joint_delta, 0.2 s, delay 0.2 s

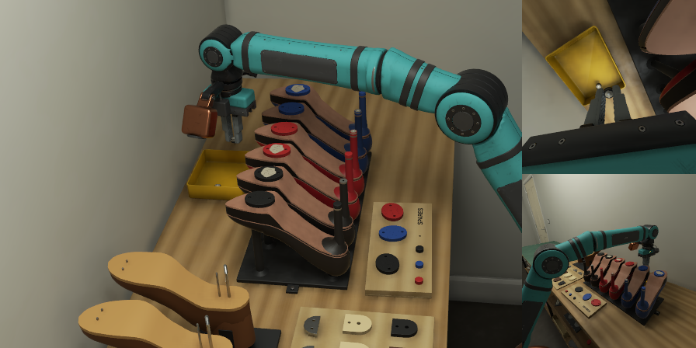R joints 7 28 61 0 91 -90, 922 -113 146, -1 0 -100, -99 13 1, 14. Base. Camera 216 1468 1174, 32 -77 -55, -94 -33 -8

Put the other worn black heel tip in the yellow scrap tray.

R506524571500403494486 B500500500
